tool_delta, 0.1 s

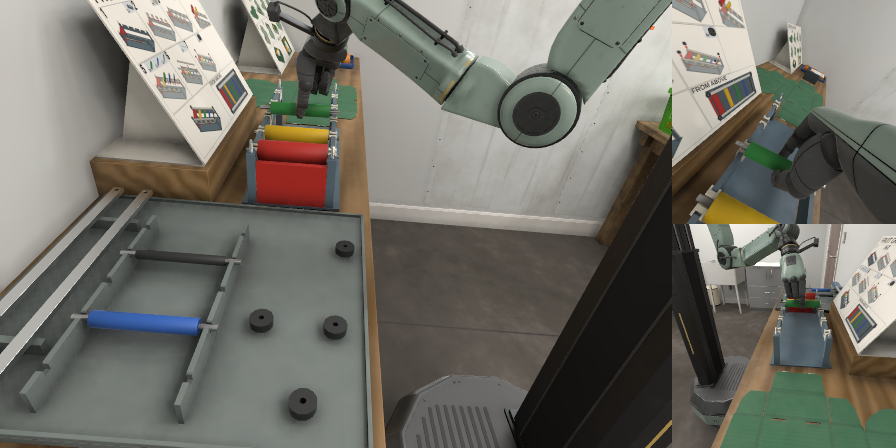R -50 279 850, -20 98 -1, 1 1 100, 10, tips 19 36 148, 21 75 150, 9 54 76, -14 52 68. Base. Camera 1268, 4 55 83, 100 -8 0

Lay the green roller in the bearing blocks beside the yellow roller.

R498505504499500500490t502515496i502486495m500500500r500500500 B500500500
